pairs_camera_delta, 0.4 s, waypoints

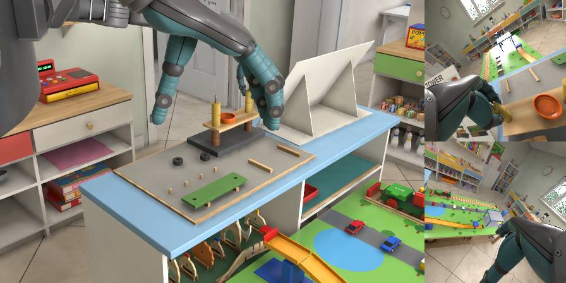R 1 -31 508, -1 90 44, 100 -3 7, 96, tips 15 -12 123, 21 106 124, 4 106 125, -13 107 122. L 120 -152 1496, -2 90 44, -86 -24 45, 17, tips 16 -29 124, 24 -62 125, 6 -60 125, -10 -43 56. Base. Camera 682, 1 -90 -44

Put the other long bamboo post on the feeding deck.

R: position x=+0 y=+0 z=+0 | L: position x=+0 y=+0 z=+0 grip=+7 thumb thumb_x=+0 thumb_y=+5 thumb_z=+0 index index_x=+1 index_y=-5 index_z=+0 middle middle_x=+0 middle_y=-4 middle_z=+0 ring ring_x=+0 ring_y=+0 ring_z=+0
